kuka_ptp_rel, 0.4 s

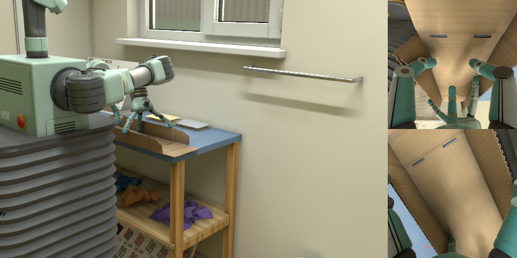R joints 96 -8 -107 65 -116 116 89, 492 46 30, -10 -29 -95, -55 81 -19, 142, tips 0 -109 127, 95 55 129, -96 55 128. L joints 68 54 -62 110 -121 106 51, 463 222 47, 1 -34 -94, 85 50 -17, 74, tips 0 45 147, 39 -21 146, -39 -23 147. Torso joints 260. Base. Camera -593 -1152 483, 73 63 -26, 66 -75 2

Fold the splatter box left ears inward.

R: SET_thumb({thumb_x 0.0, thumb_y 0.4, thumb_z 1.5})
L: PTP_REL {A1 0.50, A2 2.47, A3 -0.28, A4 -3.94, A5 1.68, A6 -0.03, A7 -5.97}
L: GRIP(73.2)
L: SET_index({index_x -1.2, index_y -1.2, index_z -0.3})
